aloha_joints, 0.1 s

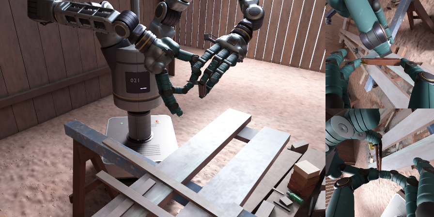R joints 25 69 67 92 124 -42 -62, 754 222 988, 11 73 -67, 40 -65 -65, 0, tips 0 -14 207, 37 126 231, 0 8 209, -37 125 232. L joints 28 30 8 99 42 43 -82, 785 259 1001, 43 -64 -64, -72 19 -67, 133, tips 0 86 232, 37 -124 232, 0 -75 234, -37 -124 232. Torso joints 21. Camera 1734 4 1393, -89 9 -45, 10 100 0
[0.488, 0.518, 0.139, 1.719, 0.728, 0.744, -1.437, 0.66, 0.000, 0.086, 0.232, 0.037, -0.124, 0.232, 0.000, -0.075, 0.234, -0.037, -0.124, 0.232, 0.441, 1.212, 1.173, 1.603, 2.167, -0.726, -1.077, 0.00, 0.000, -0.014, 0.207, 0.037, 0.126, 0.231, 0.000, 0.008, 0.209, -0.037, 0.125, 0.232, 0.021]

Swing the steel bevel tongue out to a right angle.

[0.490, 0.518, 0.141, 1.720, 0.730, 0.743, -1.439, 0.59, 0.000, 0.063, 0.234, 0.037, -0.124, 0.233, 0.000, -0.041, 0.233, -0.037, -0.125, 0.232, 0.442, 1.212, 1.174, 1.604, 2.167, -0.725, -1.077, 0.00, 0.000, -0.001, 0.199, 0.037, 0.125, 0.232, 0.000, -0.013, 0.195, -0.037, 0.125, 0.232, 0.021]
